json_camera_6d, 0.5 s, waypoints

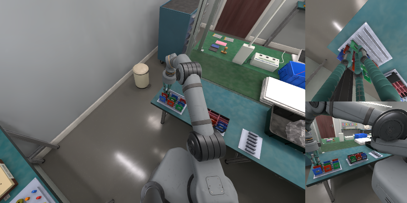R 117 -84 934, 0 54 84, 56 -70 45, 19. Base. Camera 1584, 0 -54 -84
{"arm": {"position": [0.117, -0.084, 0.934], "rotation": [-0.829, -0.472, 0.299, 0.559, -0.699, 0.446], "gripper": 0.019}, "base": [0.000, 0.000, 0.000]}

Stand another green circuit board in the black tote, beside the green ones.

{"arm": {"position": [0.117, -0.083, 0.937], "rotation": [-0.829, -0.477, 0.293, 0.560, -0.700, 0.444], "gripper": 0.000}, "base": [0.000, -0.001, 0.000]}
